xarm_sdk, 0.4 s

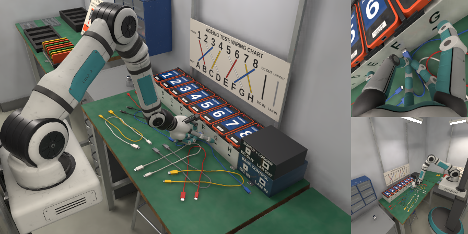R 651 201 39, 74 2 -67, -67 -2 -74, 0, tips 0 -6 143, 89 -29 145, 7 6 145, -7 6 145, -100 -32 140. Base. Camera 50 -676 861, 41 71 -57, 86 -51 -1
arm.set_servo_cartesian([651.4, 201.4, 39.1, -132.1, -0.2, -88.5])
arm.set_gripper_position(2)
arm.move_thumb(0.0, -6.0, 143.5)
arm.move_index(89.0, -29.1, 144.9)
arm.move_middle(7.4, 6.1, 144.8)
arm.move_ring(-6.7, 6.0, 145.2)
arm.move_little(-99.7, -32.0, 140.3)
base.move(0.0, 0.0, 0.0)

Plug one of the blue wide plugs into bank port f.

arm.set_servo_cartesian([654.3, 201.3, 39.4, -132.1, -0.2, -88.5])
arm.set_gripper_position(0)
arm.move_thumb(0.0, -3.7, 142.5)
arm.move_middle(2.8, 4.2, 142.5)
arm.move_ring(-2.9, 4.1, 142.9)
arm.move_little(-99.8, -32.0, 140.4)
base.move(-0.3, 0.2, 0.0)
